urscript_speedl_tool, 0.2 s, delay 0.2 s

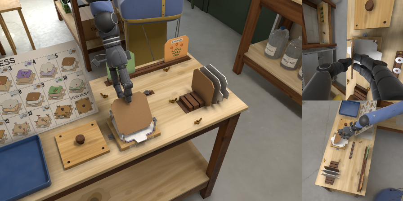R -88 613 646, 24 84 -49, -37 54 75, 0, tips 0 -11 176, 15 9 178, -15 10 178. Base. Camera 1626, 0 70 71, 100 0 0

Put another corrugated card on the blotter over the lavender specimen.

speedl(in_tool([-0.004, -0.005, 0.037, 0.00, 0.02, 0.04]), a=5)
rq_move(255)
set_thumb([0.000, 0.000, 0.000])
set_index([0.000, 0.000, 0.000])
set_middle([0.000, 0.000, 0.000])
set_base([0.000, 0.000, 0.00])
